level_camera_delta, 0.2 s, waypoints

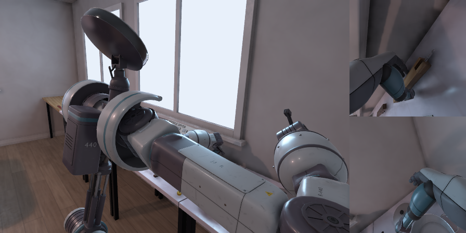R 514 339 832, 8 56 82, 100 0 -9, 119, tips 22 -21 148, 30 137 149, 6 137 151. L 309 751 1619, -40 84 36, -68 -1 -73, 54, tips 21 -21 153, 29 -95 155, 5 -95 154. Base. Camera 1577, 1 26 97, 100 -3 0

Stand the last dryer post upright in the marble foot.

R500500500500501501499t500500500i500501500 L500500500500500499483t500490500i500511500m500510500 B500500500
